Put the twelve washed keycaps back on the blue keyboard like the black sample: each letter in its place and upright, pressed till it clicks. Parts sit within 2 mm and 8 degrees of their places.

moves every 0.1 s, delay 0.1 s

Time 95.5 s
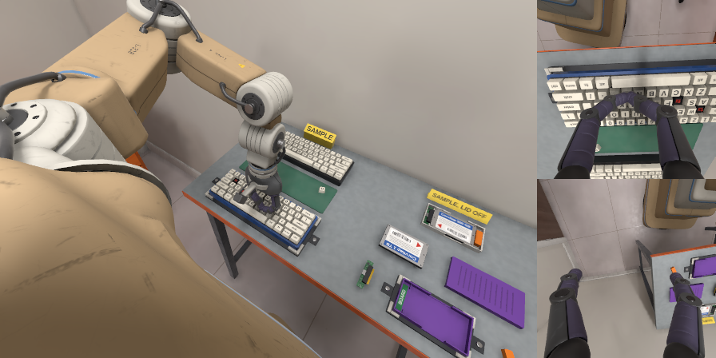C550 R629588203500600500434500575126t500426646i500574647e604496159 L498630334500600500419500558000t500506645i500496645e456538357 E548550

L510483505500497499500t500513500i500486501
L521490510500494499500t500513501i500484502e515490499
L533496517500492500500
L543498522501490500500
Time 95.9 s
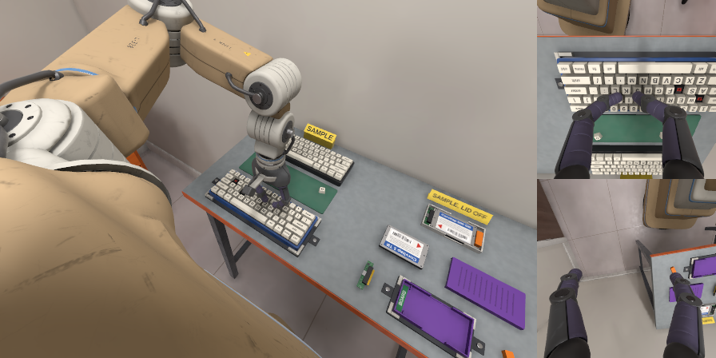C550 R629588203500600500434500575126t500426646i500574647e604496158 L506627338500600500415500552020t500519646i500482646e462535357 E548550

L550499525500488500500i500498500e542495493
L551499527500487500500e546493489
L550502527501487499500
L547508524501488499500
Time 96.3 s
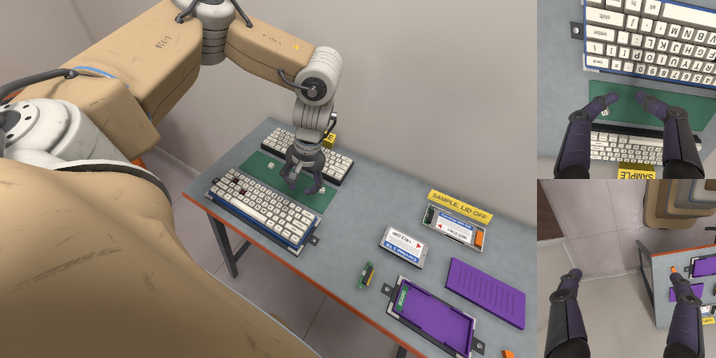C550 R629588202500600500433500575126t500426646i500574647e603496158 L527627349499600499407500536023t500520646i500480647e479533352 E548550

L538517520501490499500
L528521515501493499500
L515517508501496499500
L503509502
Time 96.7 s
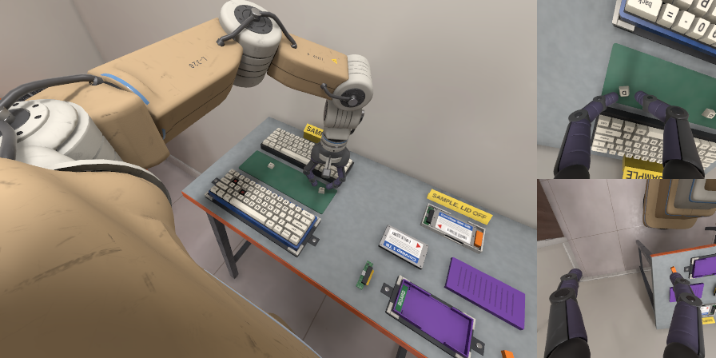C550 R629588202500600500434500575126t500426646i500574647e603496158 L540634356500600499403500526023t500520646i500480647e492540346 E548550

L498503500
hold
hold
hold
L499504500t500495500i500505500
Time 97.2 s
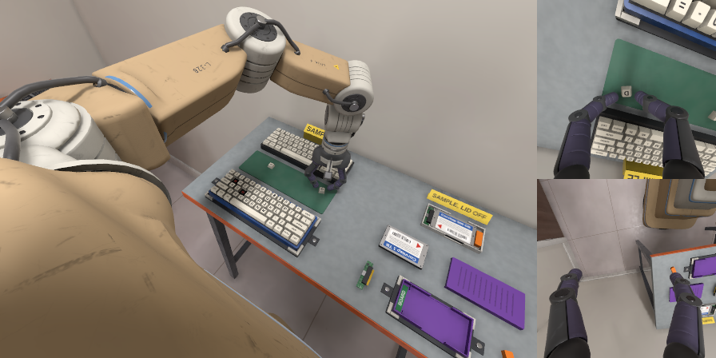C550 R629588202500600500434500575126t500426646i500574647e603496158 L540635356500600500403500526023t500520646i500480647e493540346 E548550

L498509500
L498508499t500495500i500505500
Lt500495500i500505500
Lt500495500i500505500
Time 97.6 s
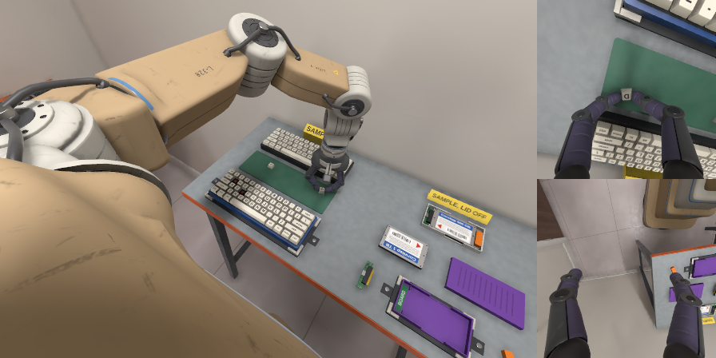C550 R629588202500600500434500575126t500426646i500574647e603496158 L540638356500600500403500526014t500515646i500485647e493542346 E548550

L499498500t500497500i500502500
L499494500t500498499i500503499
L497487500
L487476498500501500500i500503498
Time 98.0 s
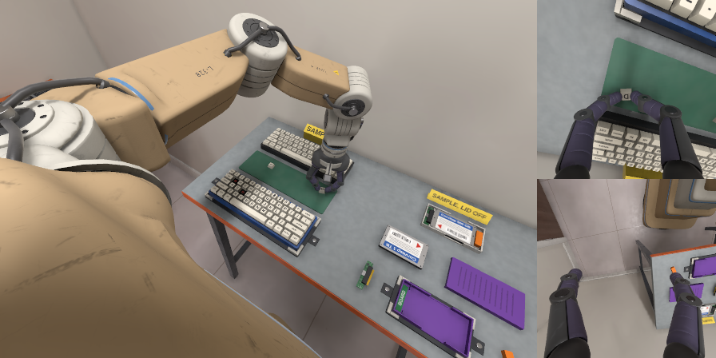C550 R629588202500600500434500575126t500426646i500574647e603496158 L540637356500600500403500526011t500514647i500486647e492541346 E548550

L475469497500504500500
L461475496500507500500
L453486495500508500500
L445494494499510500500
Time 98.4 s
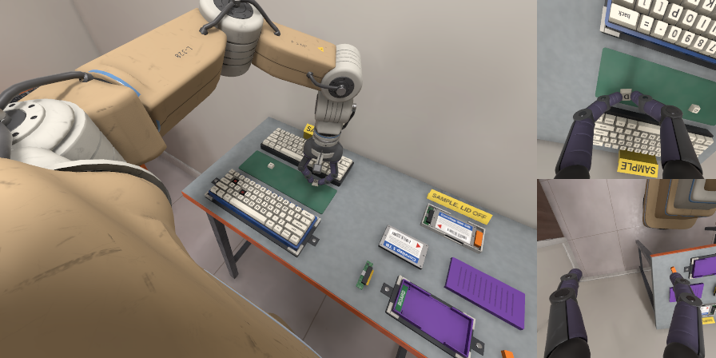C550 R629588202500600500434500575126t500426646i500574647e603496158 L529627355501600501405500532011t500514646i500486646e477534353 E548550

L441498494499511501500
L439499494499511501500
L440499493500511501500
L443499493500510501500e450498499
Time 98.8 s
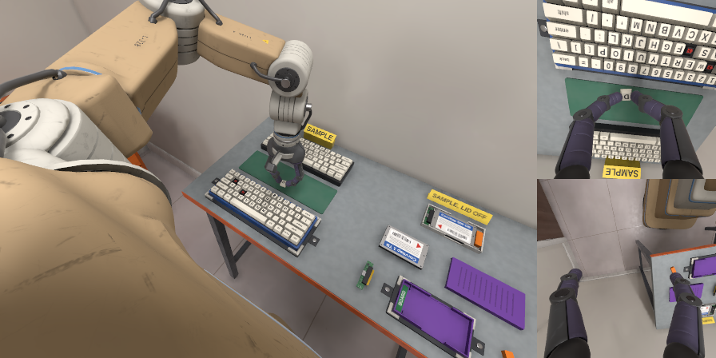C550 R629588202500600500434500575126t500426646i500574647e603496158 L505626353501600500411500546011t500514646i500486646e454534357 E548550

L449500494499509500500
L459502495499507500500
L470504496500506501500
L483504498
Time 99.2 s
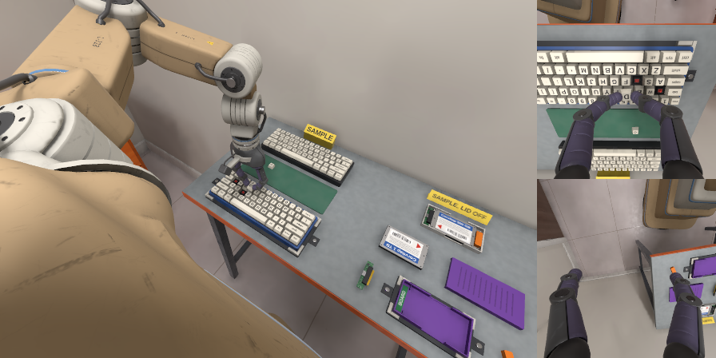C550 R629588203500600500434500575126t500426646i500574647e604496158 L486627351501600500417501556011t500514646i500486646e437535354 E548550

L494504499
hold
hold
hold
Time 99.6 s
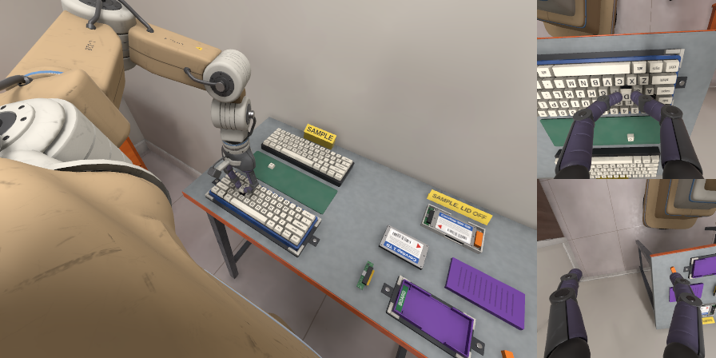C550 R629588203500600500434500575126t500426646i500574647e604496158 L483629350500600500419500558011t500514646i500486646e436536354 E548550

L499501499
L499504499
hold
hold
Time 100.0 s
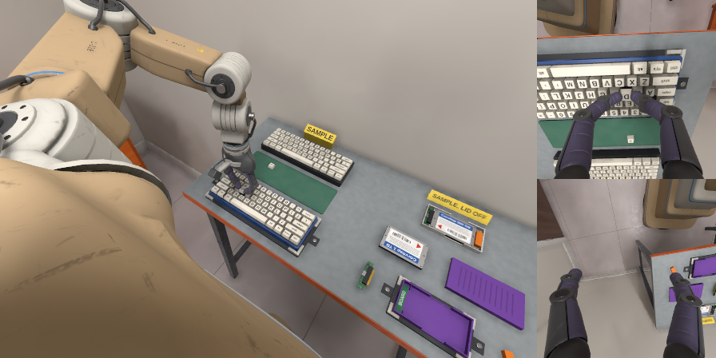C550 R629588203500600500434500575126t500426646i500574647e604496158 L483630350500600500419500558011t500514646i500486646e436536354 E548550

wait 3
Li500501500
L500498499t500499500i500501500
Lt500502500i500498500
L499498499t500505500i500496500
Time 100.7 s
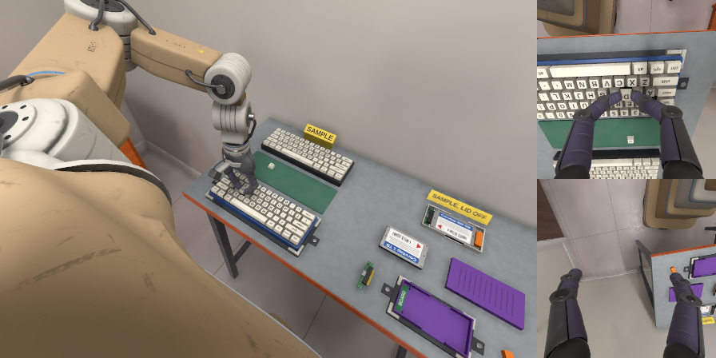C550 R629588203500600500434500575126t500426646i500574647e604496158 L483630350500600500419500558012t500514647i500486647e436536354 E548550

Li500496500
Lt500504500
Lt500501500i500499500
hold
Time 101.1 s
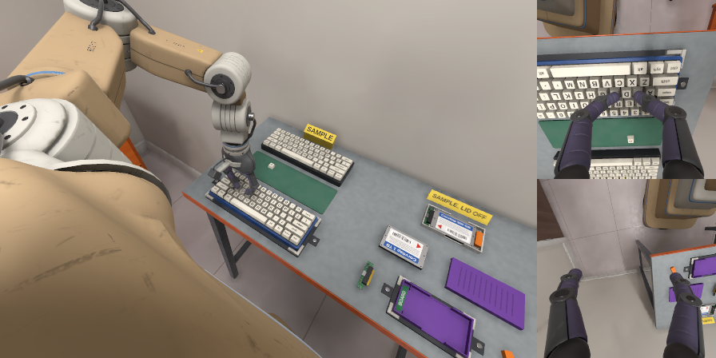C550 R629588203500600500434500575126t500426646i500574647e604496158 L483630350500600500419500558021t500519647i500482647e436536354 E548550

Lt500494500i500505500
L500498499
L500497499t500494500i500505500
Lt500494500i500505500
L499497500t500494500i500505500
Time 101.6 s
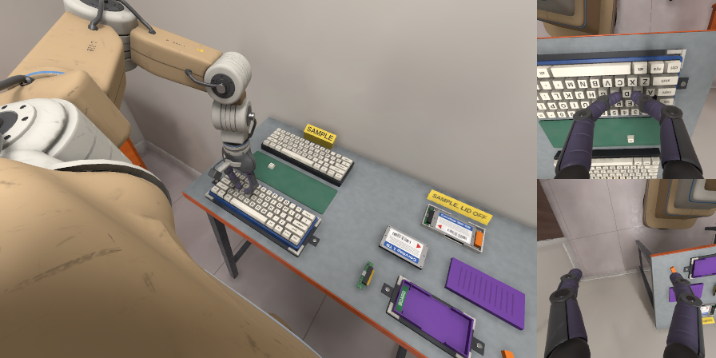C550 R629588203500600500434500575126t500426646i500574647e604496158 L483630350500600500419500558009t500513647i500487647e436536354 E548550

Lt500494500i500505500
L499499499t500495500i500506500
L499501499t500499499i500503499
L499502499t500492497i500510496
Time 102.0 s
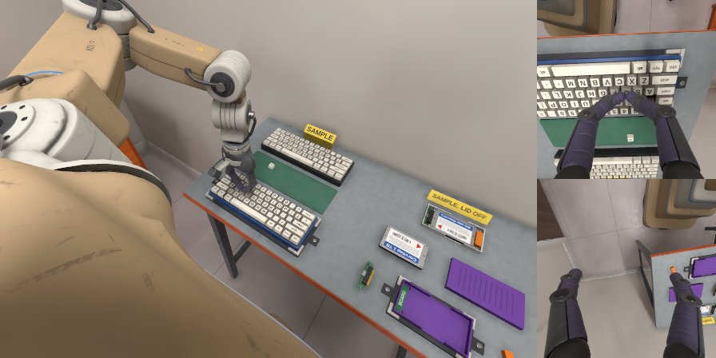C550 R629588203500600500434500575126t500426646i500574647e604496158 L483630350500600500419500558000t500506647i500492647e436536354 E548550

L500504499t500490496i500513494
L500506499t500490496i500514494
L499508499t500493497i500509496
L499510499t500492496i500510496
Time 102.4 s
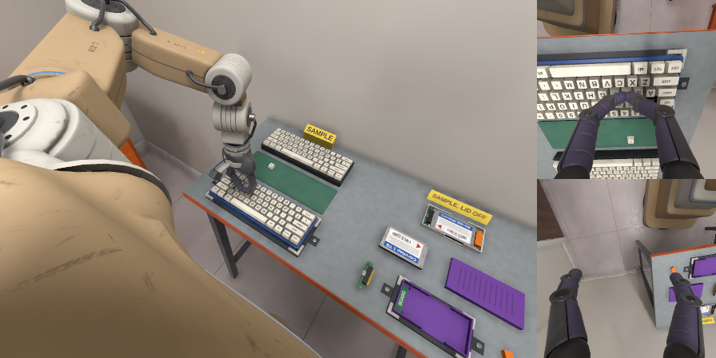C550 R629588203500600500434500575126t500426646i500574647e604496159 L483631351500600501419500558000t500506647i500494646e437537355 E548550

L499510500t500490496i500511496
Lt500489495i500512495
Lt500488495i500513495
Lt500487495i500514494
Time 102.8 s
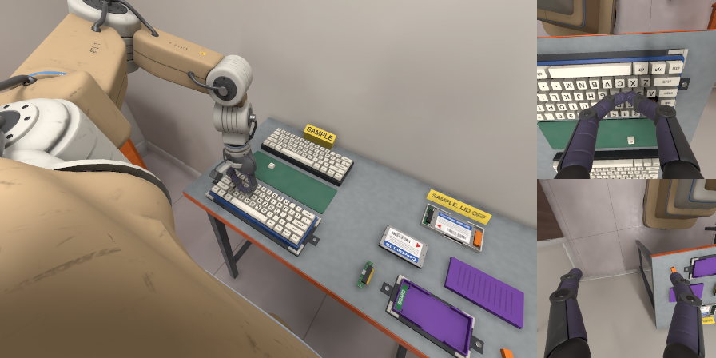C550 R629589203500600500434500575126t500426646i500574647e604496160 L483631351500600501419499558000t500506646i500494645e437537355 E548550

L499507500i500515494
L499497500t500494497i500508497
L500486501t500506499i500496500
L506484510t500514500i500487501
L514489520t500513500i500487501
